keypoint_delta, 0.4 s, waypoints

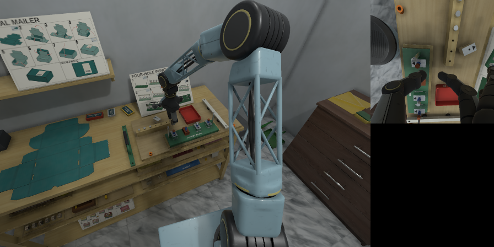R -82 688 715, -3 100 5, -39 -6 92, 26, tips 0 -26 176, 30 124 157, 0 24 178, -30 124 157. Camera 1635, 0 71 70, 100 0 0

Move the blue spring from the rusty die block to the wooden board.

R579519491501499499501500499t500500500i500500500m500500500r500500500
